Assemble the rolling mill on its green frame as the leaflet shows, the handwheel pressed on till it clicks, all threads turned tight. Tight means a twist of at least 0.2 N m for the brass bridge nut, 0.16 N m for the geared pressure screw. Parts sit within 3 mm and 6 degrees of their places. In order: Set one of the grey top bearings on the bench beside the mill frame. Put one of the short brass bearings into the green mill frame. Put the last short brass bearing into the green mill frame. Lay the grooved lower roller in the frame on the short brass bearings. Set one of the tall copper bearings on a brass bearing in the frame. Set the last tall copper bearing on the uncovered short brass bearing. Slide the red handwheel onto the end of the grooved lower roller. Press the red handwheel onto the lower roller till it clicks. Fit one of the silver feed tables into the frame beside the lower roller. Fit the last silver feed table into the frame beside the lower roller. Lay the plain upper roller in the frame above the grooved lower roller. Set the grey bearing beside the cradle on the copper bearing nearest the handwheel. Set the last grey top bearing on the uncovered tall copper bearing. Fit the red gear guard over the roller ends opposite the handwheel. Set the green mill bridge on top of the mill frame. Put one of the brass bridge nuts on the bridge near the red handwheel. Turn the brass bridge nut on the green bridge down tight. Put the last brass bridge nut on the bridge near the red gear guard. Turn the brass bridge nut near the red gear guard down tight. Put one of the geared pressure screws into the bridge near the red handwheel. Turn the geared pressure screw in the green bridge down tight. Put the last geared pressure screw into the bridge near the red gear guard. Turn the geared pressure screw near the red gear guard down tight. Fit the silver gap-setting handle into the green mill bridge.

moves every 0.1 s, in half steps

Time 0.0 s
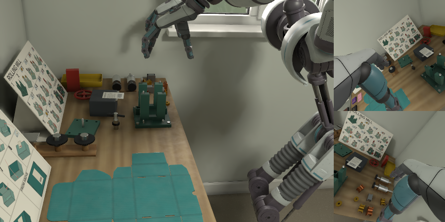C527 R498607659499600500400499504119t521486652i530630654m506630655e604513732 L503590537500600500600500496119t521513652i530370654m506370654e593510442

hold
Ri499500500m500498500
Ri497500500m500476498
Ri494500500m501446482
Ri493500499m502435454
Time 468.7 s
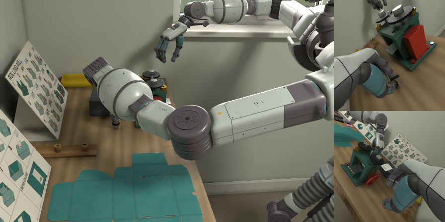C527 R504634647488599492418486445037t521529653i533587654m509586654e639579699 L454665565500600500483500402012t522460653i534429655m509426655e519619457

Lt499495500i500507500m500506500
Lt499498500i500500499m500506500
Lt500498499i499502499m500502499
Lt501486495i498507497m499506496
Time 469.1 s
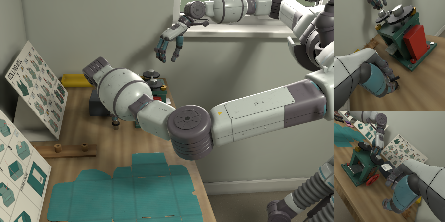C527 R504634647488599492418486445037t521529653i533587654m509586654e639579699 L454665565500600500483500402008t521459654i534432655m509430655e519619457

Lt503475491i498513496m499510494
hold
Lm499511495
L500498500t503477492
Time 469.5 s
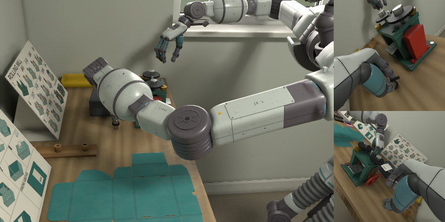C527 R503634647488599492418486445037t521529653i533587654m509586654e639579699 L454665565500600500483500402005t521457653i535434655m509430654e519619457

hold
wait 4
L500496500
hold
hold
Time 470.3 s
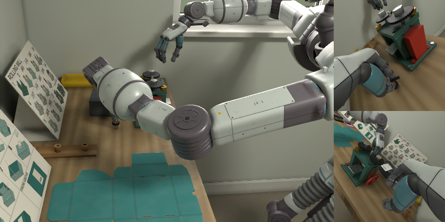C527 R503634647488599492418486445037t521529653i533587654m509586654e639579699 L454665565500600500483500402005t521457653i535434655m509430654e519619457

hold
L500482500
L501462502500496500500e495476491
L501444502498488501500
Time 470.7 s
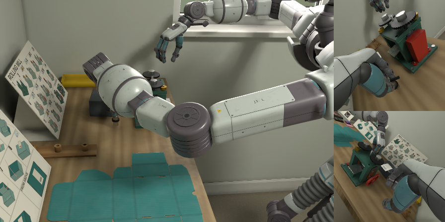C527 R503634648488599492418486445037t521529653i533587654m509586654e639579699 L454660565500600500485500401005t521457653i535434655m509430654e519616456

L504432502498480501500t504475491i496512495m499512494
L507418505500466500500t504472489i496513494m498513493
L508412506500454500500t504469487i496515493m498515492
L512418511500448500500e497452466
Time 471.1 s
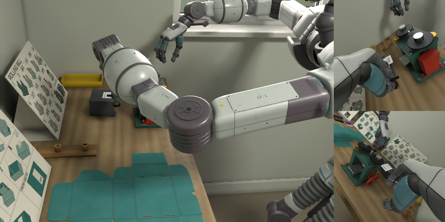C527 R503634647488599492418486445037t521529653i533587654m509586654e639578699 L455642566500600499513499401004t521456653i534434654m508430654e518609450

L518430514499444498500
L520440517499444498500
L519448518500442500500
L520454520500442500500
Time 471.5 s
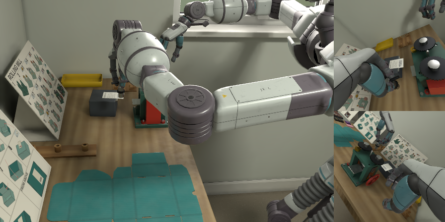C527 R503634648488599492418486445037t521529653i533587654m509586654e639578699 L459630570501600499554498416004t521456653i534434654m508430654e517599446

L524458521499442498500e492462512
L528462523499442498500e490460522
L531464526499442498500
L534468529499442498500
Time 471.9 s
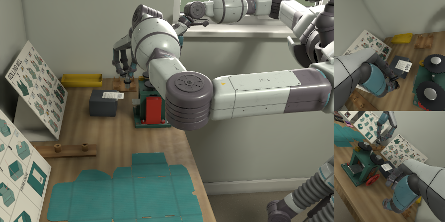C527 R503634647488599492418486445037t521529653i533587654m509586654e639578699 L466622575504600500585497447004t521456653i534434654m508430654e515592450

L537472534497442500500
L543476540497442500500e488468572
L550476544497442497500e491468580
L556476549497448497500e493460586
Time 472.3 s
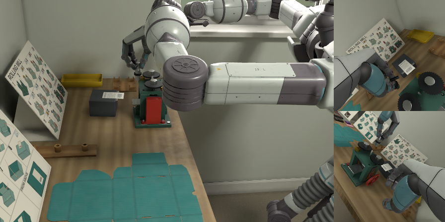C527 R503634647488599492418486445037t521529653i533587654m509586654e639578699 L475617583505600502599495488004t521456653i534434654m508430654e513586464

L559476552497454500500e496438583
L555482548497464500500e501420571
L547486538497476497500e506416556
L532496525499486498500e506442537
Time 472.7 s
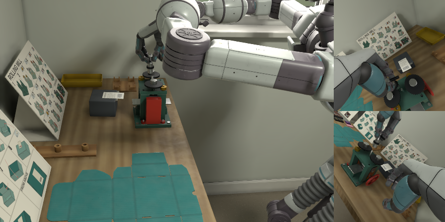C527 R504634648488599492418486445037t521529653i533587654m509586654e639578699 L487614593505600502599495512004t521456653i534434654m508430654e513571479

L518506514499492498500e504472523
L507508505e502488511
hold
hold
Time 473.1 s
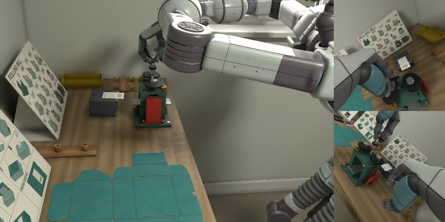C527 R503634647488599492418486445037t521529653i533587654m509586654e639578699 L488615594506600502599494515004t521456653i534434654m508430654e514567482

hold
L501500502498496501500
L501504502497492503500
L503504503497490503500e503486516
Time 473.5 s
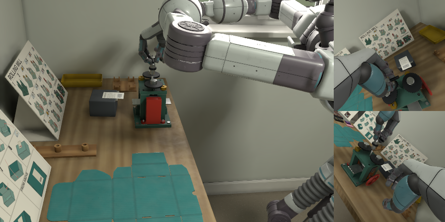C527 R504634647488599492418486445037t521529653i533587654m509586654e639578699 L488616594505600501598495519004t521456653i534434654m508430654e514567483

L503504503497490503500e505476517
L503502503497490503500e506472519
L501504502497492503500
L500502500497494503500e504486510
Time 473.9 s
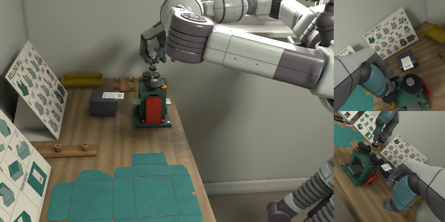C527 R504634648488599492418486445037t521529653i533587654m509586654e639578699 L489617595503600499597498525004t521456653i534434654m508430654e515563487

L500508500e501496504
L498504501500500500500
L500506500
L500504500
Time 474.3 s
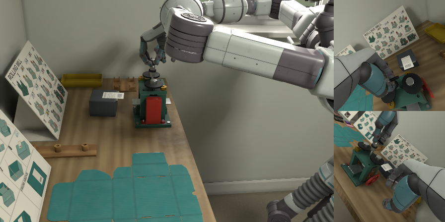C527 R503634647488599492418486445037t521529653i533587654m509586654e639578699 L488618595503600498597498526004t521456653i534434654m508430654e515562487

L502506499
L501506502
L500506500
L500502500
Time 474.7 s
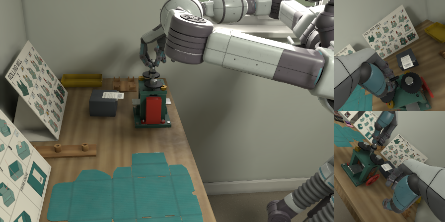C527 R503634648488599492418486445037t521529653i533587654m509586654e639578699 L489620595503600498597498526004t521456653i534434654m508430654e514563487

hold
hold
L500506500
L500516500
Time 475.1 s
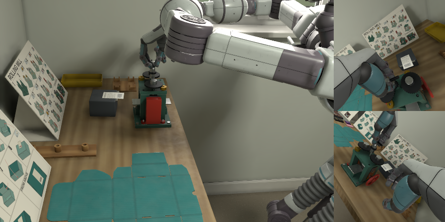C527 R504634647488599492418486445037t521529653i533587654m509586654e639578699 L489621595503600498597498526004t521456653i534434654m508430654e514564487

L500524500
L500526500e499510498
L500526500e499508498
L500520500e499508498
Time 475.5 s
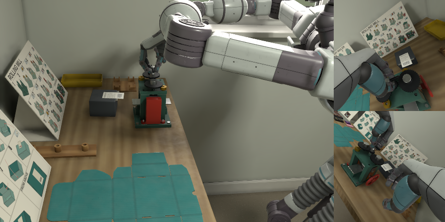C527 R503634648488599492418486445037t521529653i533587654m509586654e639578699 L488627595503600498597498526004t521456653i534434654m508430654e514566487

L502514499e499508498
L500508500e500504500
hold
hold
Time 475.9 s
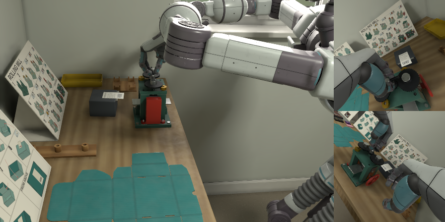C527 R504634647488599492418486445037t521529653i533587654m509586654e639578699 L488628595503600499597498526004t521456653i534434654m508430654e514568487

hold
hold
Lt503477492i497512495m499512494
Lt501492498i499504499m500504499
Lt500501500i500499500m500499500
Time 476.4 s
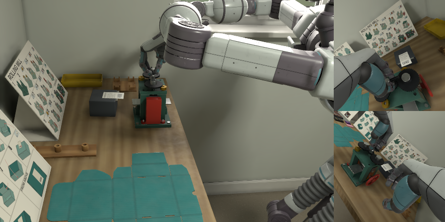C527 R504634648488599492418486445037t521529653i533587654m509586654e639578699 L488628595503600499597498526006t521457653i534433655m508430655e514568487

L500498500
Lm500499499
Lt500500499i500499500
Lt500502500i500497500m500498500
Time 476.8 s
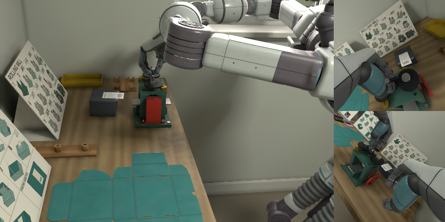C527 R503634648488599492418486445037t521529653i533587654m509586654e639578699 L488628595503600498597498526009t521459652i534431655m508428654e514568488

Lt500506500i500490500m500493500
Lt500510501i500487500m500488500
Li500489500m500491500
Lt501503500
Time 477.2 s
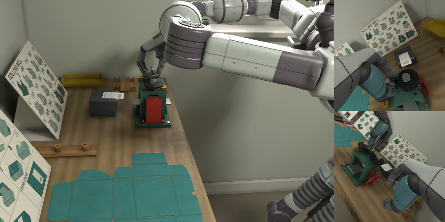C527 R504634647488599492418486445037t521529653i533587654m509586654e639578699 L489628595503600498597498526031t521468653i534418655m509417654e514567488

hold
L500488500t500499500
L502472499
L500454500
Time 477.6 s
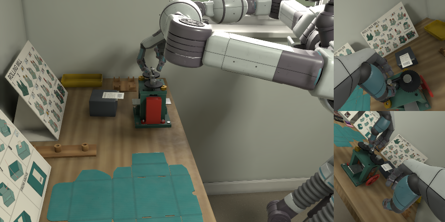C527 R503634648488599492418486445037t521529653i533587654m509586654e639578699 L489624595503600498597498526031t521467653i534417655m509416654e514566487

L500444500e504470499
L500438500e506464498
L499438498e509452498
L499446498e514434501
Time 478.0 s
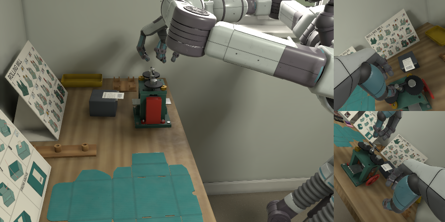C527 R503634647488599492418486445037t521529653i533587654m509586654e639579699 L488611595503600499597498526030t521467653i534417655m509416654e515558487

L500458500e513446499
L500472503
L500494500
hold
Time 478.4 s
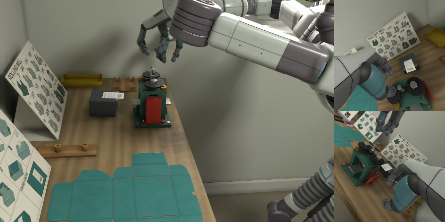C527 R504634648488599492418486445037t521529653i533587654m509586654e639578699 L489606595503600498597498526030t521467653i534417655m509416654e517551487

hold
hold
hold
hold
L500502500
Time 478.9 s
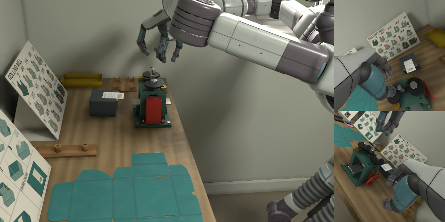C527 R504634647488599492418486445037t521529653i533587654m509586654e639578699 L489606595503600498597498526030t521467653i534417655m509416654e517551487

hold
hold
hold
L497498484500502500500t500501500i500499500
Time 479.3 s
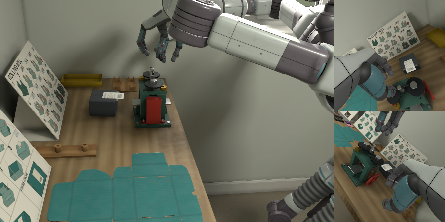C527 R503634648488599492418486445037t521529653i533587654m509586654e639578699 L489607594503600498597498525031t521467653i534417655m509416654e517551487

L492498467500506500500t500505500i500496500m501496500
L486498451500514500500t500508500i500492500m501492500
L481496439500522500500t500510500i500490500m500490500e497502420
L479496428502534499500t500511500i499489500m500489500e501500395
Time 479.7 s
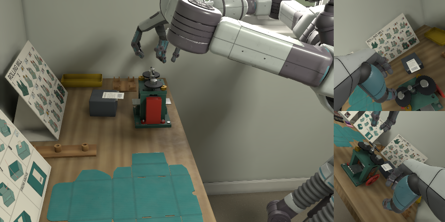C527 R503634648488599492418486445037t521529653i533587654m509586654e639578699 L485606583502600498599498512049t521476653i534407655m509407655e516551475

L478496421502544499500t500510500i499491500m500491500
L478494418502550499500i500494500m500494500
L478496418502550499500
L478496426502538499500e520518395
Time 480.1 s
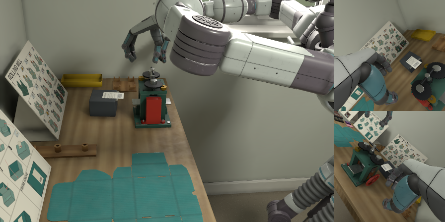C527 R504634647488599492418485445037t521529653i533587654m509586654e639578699 L480605565501600497597498476065t521484653i534400655m509399655e518555448

L480496435502526499500
L485496449502516499500
L490500461500510500500
L493498480
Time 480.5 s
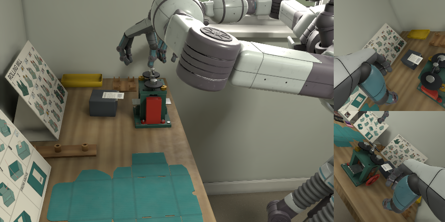C527 R504634647488599492418486445037t521529653i533587654m509586654e639578699 L477604555501600497594499465065t521485653i534400655m509399655e522558434

L498498494
hold
hold
hold
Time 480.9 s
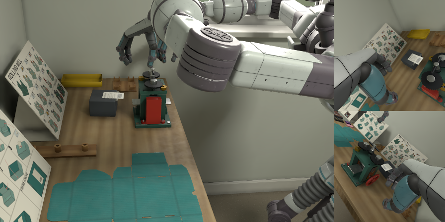C527 R504634648488599492418486445037t521529653i533587654m509586654e639578699 L477604555501600497594498466065t521485653i534400655m509399655e522558433

hold
hold
hold
hold
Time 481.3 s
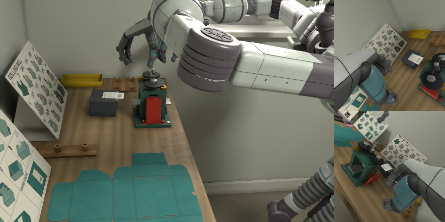C527 R503634647488599492418486445037t521529653i533587654m509586654e639578699 L477604555501600497594498466065t521485653i534400655m509399655e522558433

hold
hold
hold
hold
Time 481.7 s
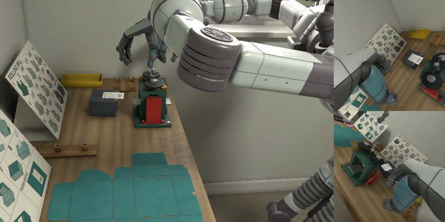C527 R504634648488599492418486445037t521529653i533587654m509586654e639578699 L477604555501600497594498466065t521485653i534400655m509399655e522558433

done
